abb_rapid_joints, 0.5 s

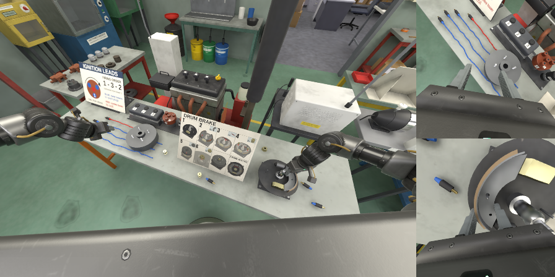R joints 43 64 -72 96 -66 -21 108, 388 -468 70, 0 0 -100, -10 99 0, 38. L joints 78 66 -98 103 -43 -38 -50, 593 492 246, 62 19 -77, 29 -96 0, 62. Torso joints 899. Base. Camera 123 -4 785, 59 -3 -81, -5 -100 0
T_ROB_R: MoveAbsJ [43.1,64.0,-72.4,96.3,-65.5,-21.3,108.4], vmax, fine, tool0;
T_ROB_R: g_MoveTo 38.3;
T_ROB_L: MoveAbsJ [78.3,66.4,-97.6,102.5,-42.9,-37.9,-50.4], vmax, fine, tool0;
T_ROB_L: g_MoveTo 62.0;
Set_torso [899.2];
Set_base [0.0,0.0,0.0];

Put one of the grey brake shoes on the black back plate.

T_ROB_R: MoveAbsJ [43.0,63.9,-72.4,96.1,-65.4,-21.3,108.3], vmax, fine, tool0;
T_ROB_R: g_MoveTo 50.3;
Set_base [-0.1,0.0,0.0];
